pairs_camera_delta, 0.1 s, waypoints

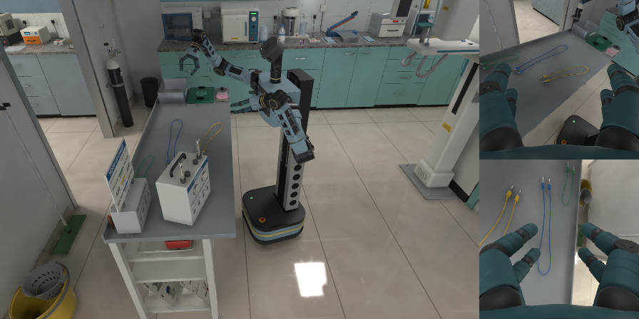R -312 -531 1764, -32 95 4, -88 -29 -37, 51, tips 19 -33 131, 19 34 131, -19 34 131, -19 -34 131. L 18 -277 1425, -65 -10 75, 65 -58 49, 112, tips 19 66 131, 19 -66 131, -19 -66 131, -19 66 131. Base. Camera 1928, -1 -80 -60

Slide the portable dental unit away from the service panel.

R: position x=-3 y=+43 z=-47 rotation rx=+12.7 ry=+0.3 rz=+7.8 grip=-24 thumb thumb_x=+0 thumb_y=+13 thumb_z=-3 index index_x=+0 index_y=-17 index_z=-4 middle middle_x=+0 middle_y=-17 middle_z=-4 ring ring_x=+0 ring_y=+17 ring_z=-4 | L: position x=+1 y=+0 z=-1 rotation rx=+0.0 ry=+0.0 rz=+0.1
